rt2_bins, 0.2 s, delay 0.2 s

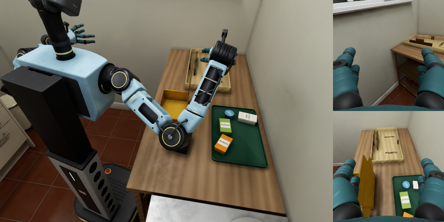R 352 -525 1271, 85 15 -50, 17 -99 0, 112, tips 19 -66 131, 19 66 131, -19 66 131, -19 -66 131. L 485 290 1192, 90 -43 -7, -44 -88 -20, 112, tips 19 66 131, 19 -66 131, -19 -66 131, -19 66 131. Base. Camera -436 -614 1679, 67 28 -69, 39 -92 0

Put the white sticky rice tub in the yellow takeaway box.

0 128 128 128 128 128 128 0 128 128 128 128 128 128 128 128 128 128 128 128 128 128 128 128 128 128 0 128 128 128 128 128 128 128 128 128 128 128 128 132 125 133
